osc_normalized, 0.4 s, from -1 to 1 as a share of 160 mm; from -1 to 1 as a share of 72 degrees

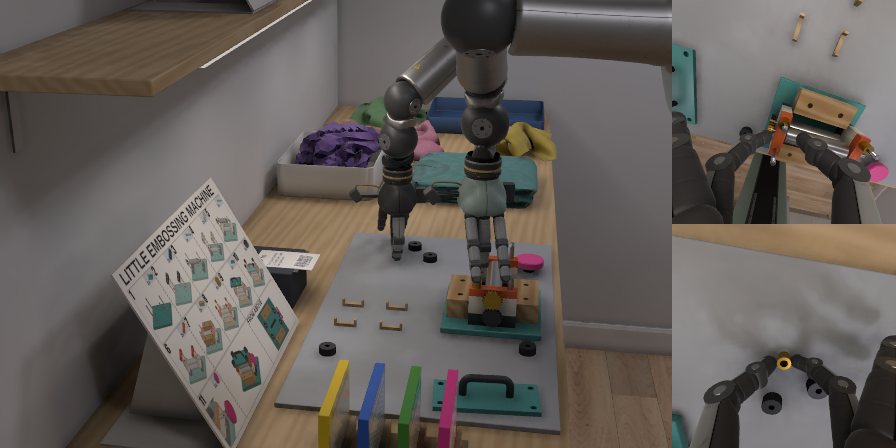R 592 -228 27, 0 0 -100, 24 -97 0, 15, tips 0 -17 145, 23 102 129, 0 15 147, -23 102 129. L 411 72 144, 0 0 -100, 25 -97 0, 27, tips 0 23 145, 23 -102 129, 0 -21 147, -23 -102 129. Base. Camera 337 1568 765, 19 -92 -35, -98 -21 -1

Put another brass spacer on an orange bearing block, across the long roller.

[0.003, -0.001, 0.002, 0.000, 0.000, 0.000, 1.00, 0.000, 0.015, -0.005, 0.000, 0.000, 0.000, 0.000, -0.029, -0.010, 0.000, 0.000, 0.000, 0.000, 0.000, 0.000, 0.000, 0.000, 0.000, 0.58, 0.000, 0.000, 0.000, 0.000, 0.000, 0.000, 0.000, 0.000, 0.000, 0.000, 0.000, 0.000, 0.000, 0.000, 0.000]
